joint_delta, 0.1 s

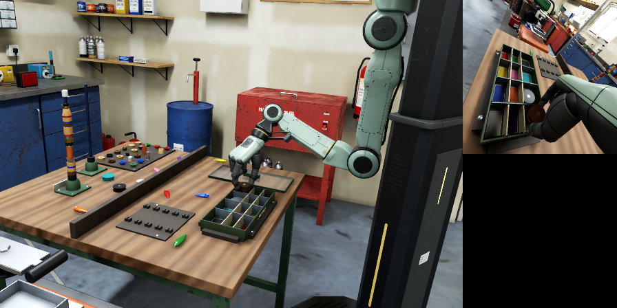R joints -31 -6 121 31 -93 -52, 330 289 56, 0 0 -100, -2 100 0, 24, tips 19 26 149, 20 86 150, 8 53 76, -13 51 67. Torso joints 632. Base. Camera -627 1018 562, 78 -54 -32, -56 -83 5

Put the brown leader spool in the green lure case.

R501500500501500500486t500503500i500498500m500501500r500501500
